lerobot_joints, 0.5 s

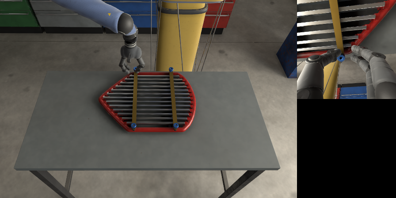R joints 76 62 -120 138 -63 -36 -103, 365 -319 922, 1 0 -100, -15 -99 0, 28, tips 0 -27 177, 15 23 178, -15 23 178. Torso joints 931. Base. Camera 1266 -232 1881, -59 1 -81, -1 100 1
{"j1.pos": 75.6, "j2.pos": 62.2, "j3.pos": -120.4, "j4.pos": 137.5, "j5.pos": -62.8, "j6.pos": -36.1, "j7.pos": -103.1, "grip.pos": 18, "thumb_x.pos": 0.0, "thumb_y.pos": -27.4, "thumb_z.pos": 177.3, "index_x.pos": 15.2, "index_y.pos": 23.1, "index_z.pos": 178.0, "middle_x.pos": -15.2, "middle_y.pos": 23.2, "middle_z.pos": 178.1, "t1.pos": 931.4, "forward.pos": 0.0, "left.pos": 0.0, "turn_left.pos": 0.0}

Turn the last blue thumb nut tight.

{"j1.pos": 74.5, "j2.pos": 65.7, "j3.pos": -122.6, "j4.pos": 139.8, "j5.pos": -60.7, "j6.pos": -39.2, "j7.pos": -106.0, "grip.pos": 15, "thumb_x.pos": 0.0, "thumb_y.pos": -23.4, "thumb_z.pos": 176.5, "index_x.pos": 15.2, "index_y.pos": 23.0, "index_z.pos": 178.0, "middle_x.pos": -15.2, "middle_y.pos": 23.5, "middle_z.pos": 178.0, "t1.pos": 932.5, "forward.pos": 0.0, "left.pos": 0.0, "turn_left.pos": 0.0}
